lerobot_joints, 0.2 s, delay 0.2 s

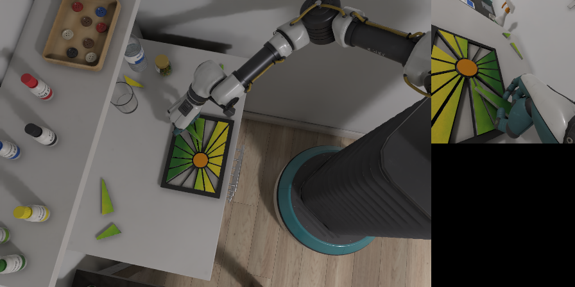R joints -14 65 86 66 -35 -6, 397 -590 37, 3 -6 -100, 100 1 3, 10, tips 18 29 107, 18 63 108, 7 45 63, -10 43 56, -22 42 51. Torso joints 438. Base. Camera 535 -294 1038, -16 -18 -97, -74 67 -1
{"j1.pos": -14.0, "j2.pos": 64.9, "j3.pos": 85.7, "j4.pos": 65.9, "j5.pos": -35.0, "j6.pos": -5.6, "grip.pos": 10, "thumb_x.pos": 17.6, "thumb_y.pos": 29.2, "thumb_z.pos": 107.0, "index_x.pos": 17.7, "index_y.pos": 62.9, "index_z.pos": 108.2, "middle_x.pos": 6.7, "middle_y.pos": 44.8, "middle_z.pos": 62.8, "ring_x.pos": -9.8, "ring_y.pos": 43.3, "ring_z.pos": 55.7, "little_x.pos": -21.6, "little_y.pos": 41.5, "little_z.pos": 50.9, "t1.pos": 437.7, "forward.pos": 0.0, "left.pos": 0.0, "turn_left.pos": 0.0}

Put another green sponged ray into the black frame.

{"j1.pos": -8.3, "j2.pos": 56.1, "j3.pos": 86.5, "j4.pos": 43.6, "j5.pos": -41.7, "j6.pos": 13.4, "grip.pos": 0, "thumb_x.pos": 17.9, "thumb_y.pos": 34.7, "thumb_z.pos": 104.2, "index_x.pos": 18.9, "index_y.pos": 56.6, "index_z.pos": 105.5, "middle_x.pos": 6.7, "middle_y.pos": 44.3, "middle_z.pos": 63.5, "ring_x.pos": -10.0, "ring_y.pos": 42.7, "ring_z.pos": 55.8, "little_x.pos": -20.9, "little_y.pos": 40.7, "little_z.pos": 51.7, "t1.pos": 437.7, "forward.pos": 0.0, "left.pos": 0.0, "turn_left.pos": 0.0}
